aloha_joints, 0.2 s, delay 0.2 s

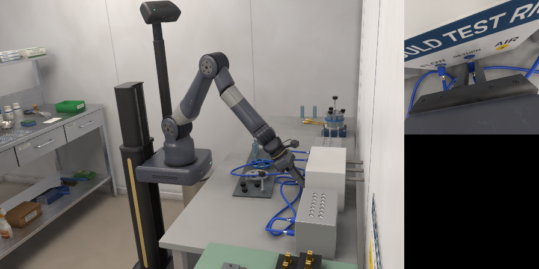R joints 18 45 90 50 13 117, 624 -138 53, 60 -1 -80, -1 -100 0, 16. Torso joints 509. Base. Camera 766 -1450 692, -36 88 -31, 93 35 -9
[0.307, 0.786, 1.579, 0.874, 0.229, 2.039, 0.15, 0.509, 0.000, 0.000, 0.000]

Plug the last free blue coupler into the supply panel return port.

[0.306, 0.793, 1.567, 0.891, 0.233, 2.023, 0.00, 0.509, 0.000, 0.000, 0.000]
